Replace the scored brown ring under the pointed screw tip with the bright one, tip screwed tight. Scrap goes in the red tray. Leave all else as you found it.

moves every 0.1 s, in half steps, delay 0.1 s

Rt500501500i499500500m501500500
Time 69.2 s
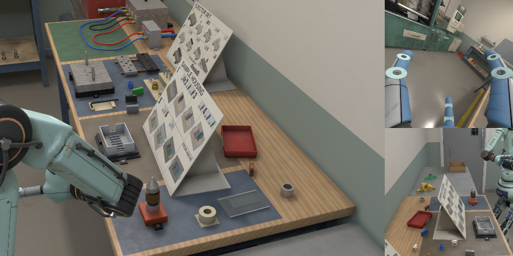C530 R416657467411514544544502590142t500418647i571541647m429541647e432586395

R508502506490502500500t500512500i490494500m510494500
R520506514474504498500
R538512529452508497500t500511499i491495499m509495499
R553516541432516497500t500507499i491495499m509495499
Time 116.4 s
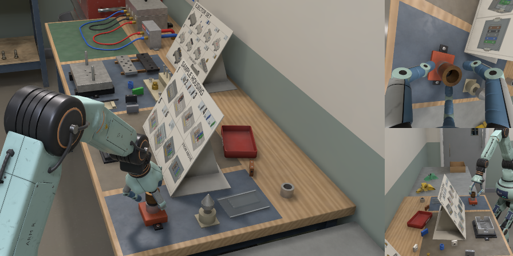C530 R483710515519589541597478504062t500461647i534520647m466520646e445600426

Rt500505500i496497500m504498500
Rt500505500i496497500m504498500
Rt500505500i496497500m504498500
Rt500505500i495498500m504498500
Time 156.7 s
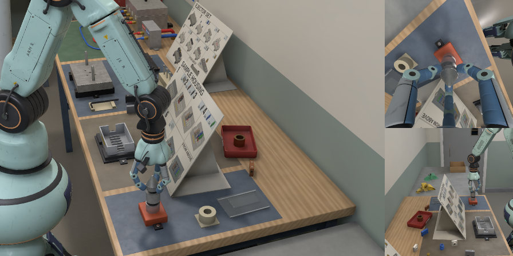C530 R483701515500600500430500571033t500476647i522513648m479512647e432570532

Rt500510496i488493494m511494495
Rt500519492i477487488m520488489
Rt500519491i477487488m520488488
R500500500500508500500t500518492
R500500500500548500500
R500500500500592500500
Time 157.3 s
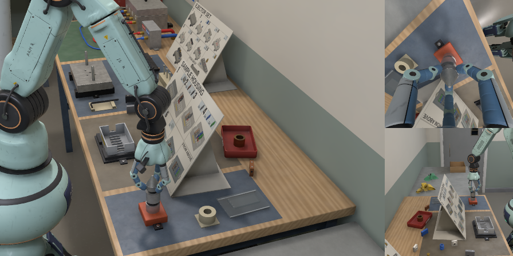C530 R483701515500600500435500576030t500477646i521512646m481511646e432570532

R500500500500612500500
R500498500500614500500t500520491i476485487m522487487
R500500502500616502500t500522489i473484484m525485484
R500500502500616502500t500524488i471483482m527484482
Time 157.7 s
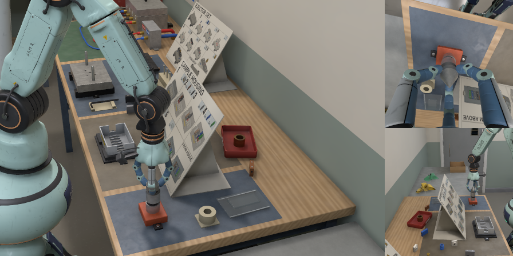C530 R483701515500600501512499599030t500477646i521512646m481511646e432570532

R500498502498616500500
R500498502498618500500
R500500502500616500500
R500500502500616500500
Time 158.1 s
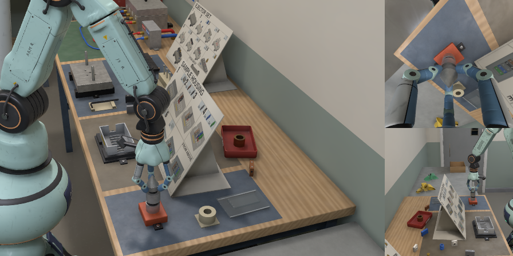C530 R483701515500600500584500555029t500477646i520511646m481511646e432570532

R500498502500614500500
R500498502500616500500
R500500502500616500500
R502498502500614500500
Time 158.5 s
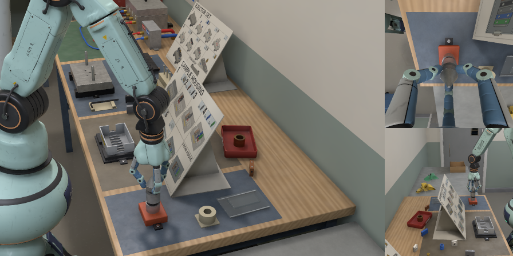C530 R483702515501600500596499471029t500477646i520512646m481511646e432570532

R502498502500614500500
R502498502498616500500
R502498502498616500500
R502498502500618500500
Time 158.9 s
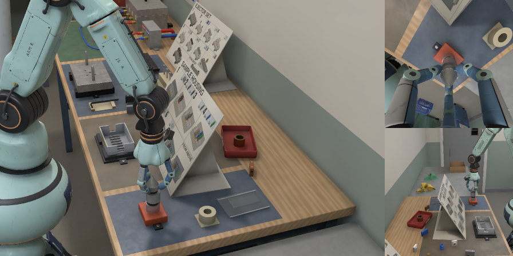C530 R483702515500600499540499408029t500477646i520512646m481511646e432570532

R502498502500616500500
R502498502500618500500
R502498500500614500500
R502498500498616500500
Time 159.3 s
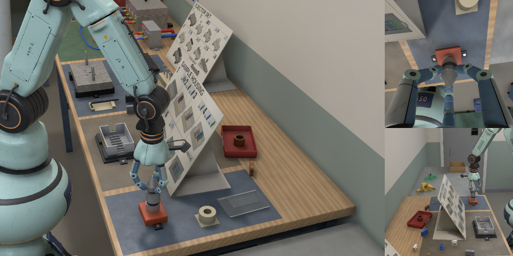C530 R483702515500600500455500411029t500478646i520512646m481511646e432570532

R502498500498616500500
R502498500500608500500
R502498500500570500500
Rm528483481
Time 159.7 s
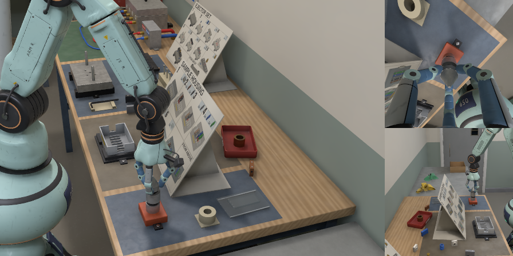C530 R483702515500600500405500470029t500478646i520512646m481511646e432570532

R502498500500504500500
hold
Rt500518491i478486488m522486487
R502498500500498500500t500506498i492495497m508495497
R502498500500496500500t500499500i501500500m499500500
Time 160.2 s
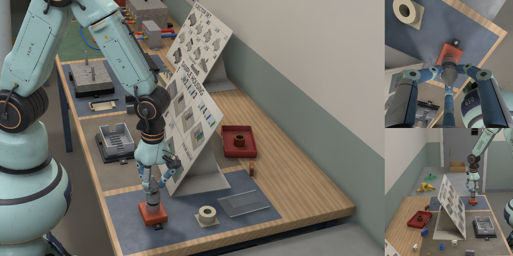C530 R483702515500600500403500475029t500478646i520512646m481511646e432570532

R502498500500492500500t500497500i502501500m497501500
R500500500500484500500t500495500i504502500m496502500
R500500500500462500500t500493499i505503499m494503499
R500500500502438500500t500495500
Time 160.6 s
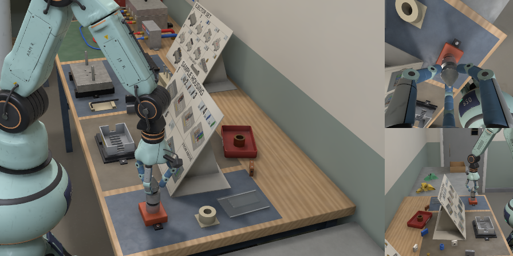C530 R483701515500600499405500469036t500474647i523514647m478513647e432570532

R500500500502412500500i502501500m497502500
R498500500502392500500
R498500500500386500500
R500500500500380500500
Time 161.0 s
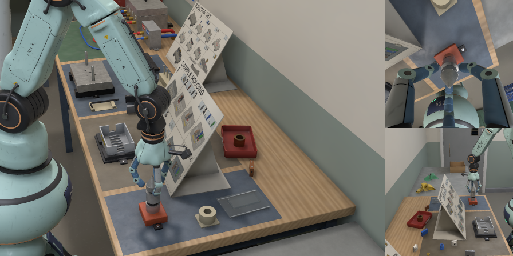C530 R483701515500600500441500419046t500469646i527516646m473515646e432570532

R500500500502382500500
R500500498502380500500
R500500498502384500500
R500500500502384500500
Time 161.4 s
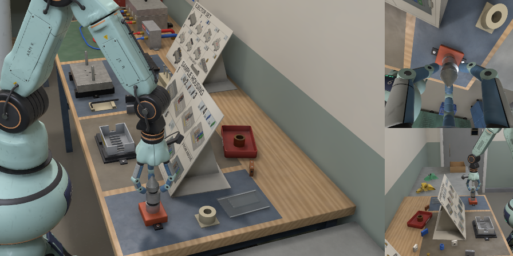C530 R483701515500600500527500404045t500469647i526516647m473516647e432570532

R500500500502382500500
R500500500502384500500
R500500500502382500500
R500500500502380498500
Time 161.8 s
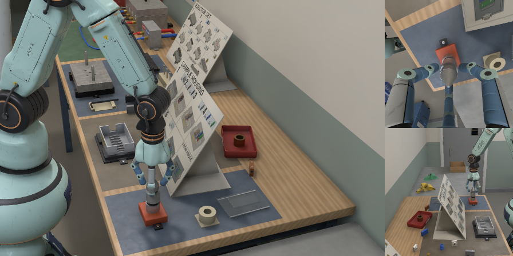C530 R483701515500600501591500459045t500469647i526516647m473516647e432570532

R500500500500382498500
R500500500500380500500
R500500500500382500500
R500500500502384500500
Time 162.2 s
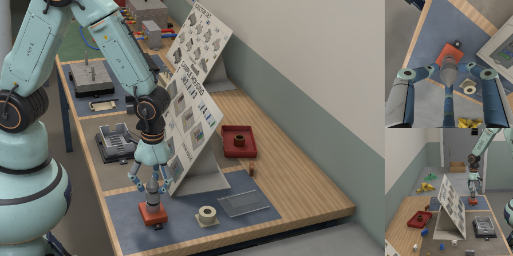C530 R483701515500600500588500547045t500469647i526516647m473516647e432570532

R500500500502380500500
R500500500502380500500
R500500500500382500500
R500500500500380498500
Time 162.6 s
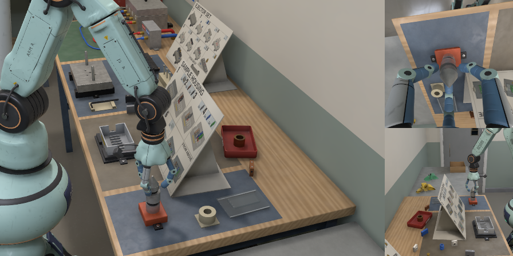C530 R483701515499600501520499598045t500469647i526516647m473516647e433570532

R500500500502382498500
R500500500502390500500
R500500500500432500500
hold
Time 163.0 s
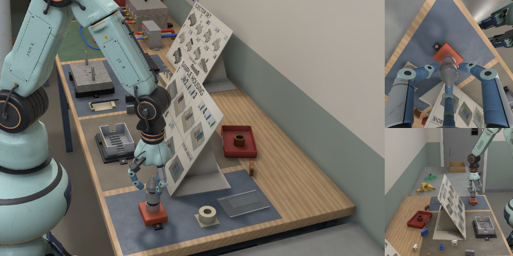C530 R483701515499600500438499578045t500469647i526516647m473516647e433570532

hold
hold
Rt500505500i496497500m504497500
hold
Rt500505500i496497500m504497500
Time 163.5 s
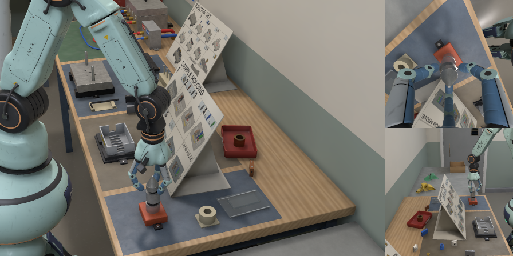C530 R483701515499600500430500571044t500470647i526515647m474515647e432570532

Rt500505500i495497500m505498500
Rt500505500i495498500m505498500
Rt500501500i495498500m505498500
Rt500505498i493496497m506496497
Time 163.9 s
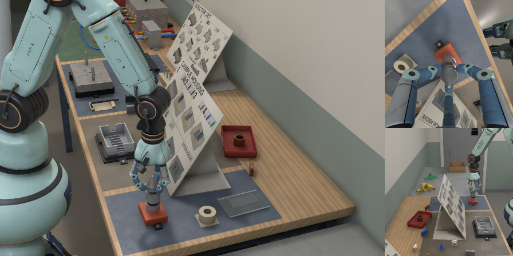C530 R483701515500600500430500571033t500476647i521512647m479513647e432570532

Rt500514493i482490490m517490490
Rt500522489i473484483m527484483
Rt500523488i472484481m528484482
R500498500500526500500
R500498500500572500500
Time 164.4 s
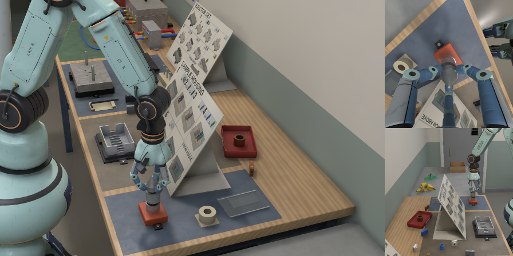C530 R483702515499600500432500573029t500477646i520511646m480512646e433570532

R500498500500604500500
R500498500500612500500
R500498500498614502500
R500498500498616502500
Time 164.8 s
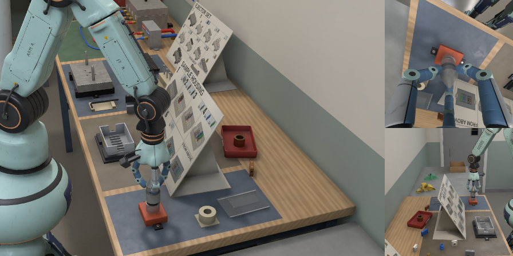C530 R483702515500600501490499600029t500478646i520511646m481512646e432570532

R500498500500614500500
R500498500500614500500
R500498500498616500500
R500498500498618500500
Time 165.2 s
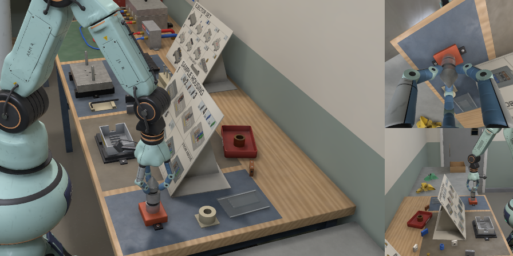C530 R483702515500600501569499572029t500478646i520511646m481512646e433570532

R500498500500616500500m526483483
R500498500500614500500
R500498500500618500500
R500498500500616500500
